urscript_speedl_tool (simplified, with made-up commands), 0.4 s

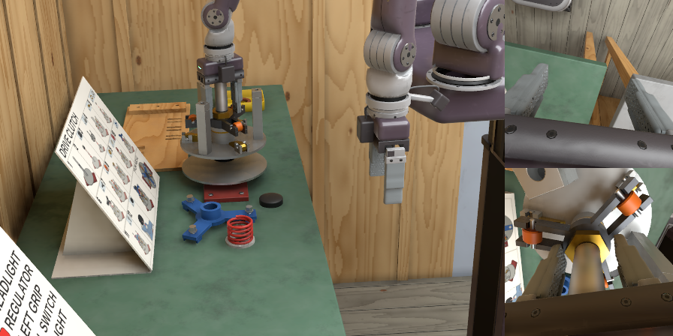R -90 682 1797, 1 100 0, 91 -1 42, 60. L 198 606 1239, 0 100 0, 9 0 -100, 94. Base. Camera 856, -1 42 91, 100 3 0

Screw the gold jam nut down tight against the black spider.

right: speedl(in_tool([-0.001, 0.000, -0.001, -0.01, 0.00, -0.57]), a=5)
right: rq_move(202)
left: speedl(in_tool([0.000, 0.000, 0.000, 0.00, 0.00, 0.00]), a=5)
left: rq_move(0)
set_base([0.000, 0.000, 0.000])
